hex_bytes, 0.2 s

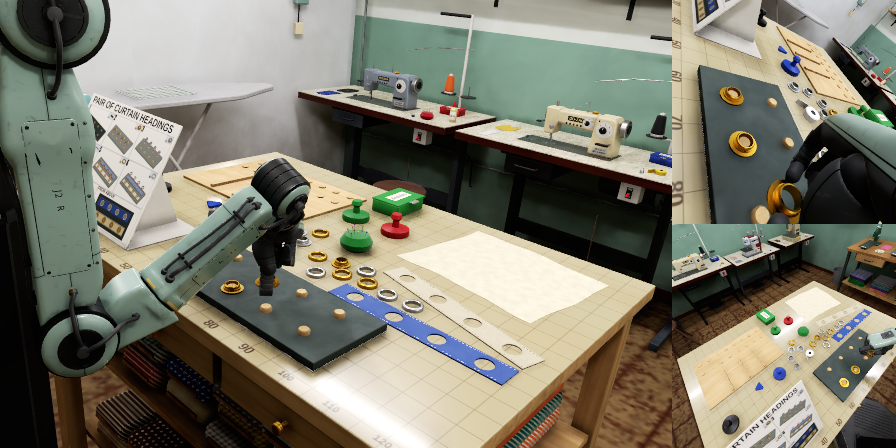R -86 523 979, 0 100 1, -6 -1 100, 22, tips 22 28 129, 23 84 130, 8 54 76, -13 51 67. Base. Camera 595, 3 37 93, 100 -7 0

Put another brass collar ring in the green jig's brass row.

8067F57FE800800800F06800800800800800800800800800800800800800800800
